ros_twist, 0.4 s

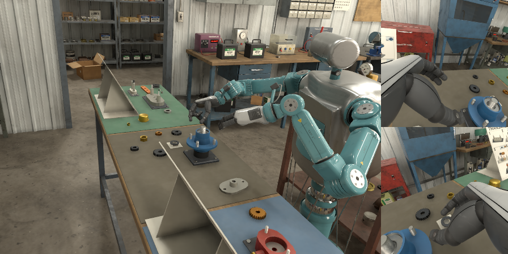R 636 -100 132, 41 63 -66, 83 -55 0, 21, tips 15 21 125, 15 71 125, 6 44 74. L 563 176 234, 23 -73 -64, -96 -29 0, 70, tips 15 -4 125, 21 -90 126, 4 -90 125. Base. Camera 891 1153 657, -17 -90 -40, -99 16 6

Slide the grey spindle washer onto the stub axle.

right_twist: {linear: {x: 0.087, y: -0.145, z: -0.111}, angular: {x: 0.03, y: -0.05, z: -0.20}}
right_gripper: {position: 0.018}
right_thumb: {thumb_x: 0.000, thumb_y: 0.003, thumb_z: 0.000}
right_index: {index_x: 0.001, index_y: 0.000, index_z: 0.000}
right_middle: {middle_x: 0.000, middle_y: 0.000, middle_z: 0.002}
left_twist: {linear: {x: 0.000, y: 0.000, z: 0.000}, angular: {x: 0.00, y: 0.00, z: 0.00}}
left_gripper: {position: 0.071}
left_thumb: {thumb_x: 0.000, thumb_y: 0.000, thumb_z: 0.000}
left_index: {index_x: 0.000, index_y: 0.000, index_z: 0.000}
left_middle: {middle_x: 0.000, middle_y: 0.000, middle_z: 0.000}
cmd_vel: {linear: {x: 0.000, y: 0.000}, angular: {z: 0.000}}
